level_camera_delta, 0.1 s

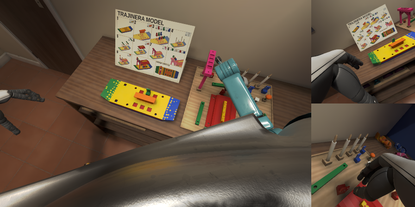R 373 584 380, 3 99 14, 100 -3 -2, 17, tips 15 31 124, 21 63 126, 4 63 125. L -415 417 173, 29 96 -8, -27 0 -96, 96, tips 15 12 123, 21 -106 124, 4 -106 125. Base. Head -17 63. Camera 680, 0 89 45, 100 0 0

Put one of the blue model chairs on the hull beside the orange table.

R554500510502518499501t500499500i499501500m500500500 L500500500500500500500 B500500500 E501499
